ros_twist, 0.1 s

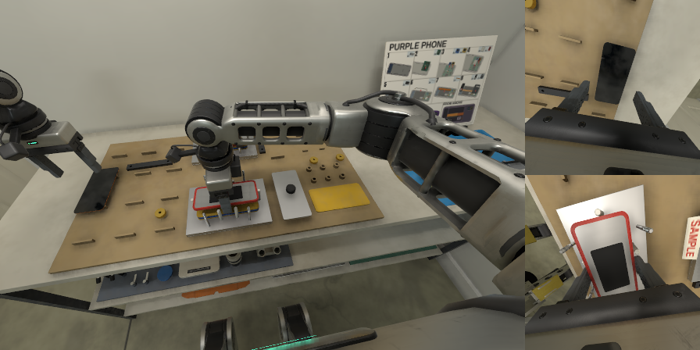R 406 29 70, 0 -1 -100, 100 1 0, 74. L 516 389 108, 0 0 -100, -1 100 0, 79. Base. Head -10 50. Camera 116 -13 475, 63 -11 -77, -17 -99 0

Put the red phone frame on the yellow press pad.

right_twist: {linear: {x: -0.006, y: 0.002, z: -0.024}, angular: {x: 0.00, y: 0.00, z: 0.00}}
right_gripper: {position: 0.069}
left_twist: {linear: {x: 0.000, y: 0.000, z: 0.000}, angular: {x: 0.00, y: 0.00, z: 0.00}}
left_gripper: {position: 0.079}
cmd_vel: {linear: {x: 0.000, y: 0.000}, angular: {z: 0.00}}
head: {pan: 0.00, tilt: 0.00}
